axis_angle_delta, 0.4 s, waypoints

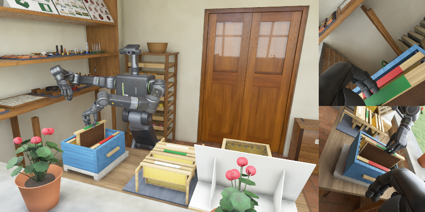R 359 -363 371, 0 0 -100, 34 94 0, 28, tips 15 25 124, 23 67 126, 7 68 125, -10 40 66, -21 39 59. L 527 -31 270, 1 -6 -100, 2 100 -6, 16, tips 15 -30 124, 24 -61 125, 6 -61 125, -10 -43 56, -22 -42 51. Base. Camera 1606 874 785, -89 -37 -27, -38 92 1

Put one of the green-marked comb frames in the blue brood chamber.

right position: 0.0 -0.1 0.0; gripper: 2.7; thumb: 0.0 0.0 0.0; index: 0.0 0.0 0.0; middle: 0.0 0.0 0.0; ring: 0.0 0.0 0.0; little: -0.1 0.0 -0.1
left position: 0.0 0.0 -4.3; rotation: -0.18 -0.90 0.40 0.1; gripper: 0.1; thumb: 0.4 -2.8 -1.1; index: -0.3 1.4 -0.5; middle: -0.1 1.2 -0.6; ring: 0.0 0.0 -0.1; little: 0.1 0.0 0.0
base: 0.0 0.0 0.0
